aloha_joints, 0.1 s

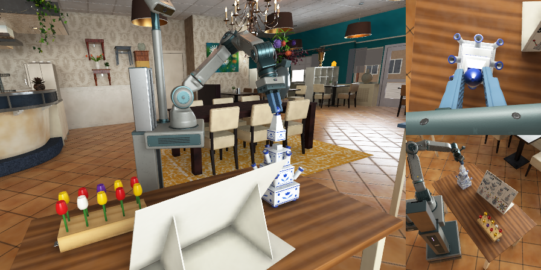R joints -12 45 -80 106 -122 -55 -35, 451 -370 363, 20 -26 -94, -79 -61 1, 23. Torso joints 586. Base. Camera 184 -1215 487, -2 97 -24, 100 1 -4
[-0.216, 0.781, -1.391, 1.858, -2.123, -0.956, -0.618, 0.21, 0.586, 0.000, 0.000, 0.000]

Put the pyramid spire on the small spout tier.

[-0.199, 0.789, -1.375, 1.849, -2.113, -0.952, -0.624, 0.13, 0.586, 0.000, 0.000, 0.000]
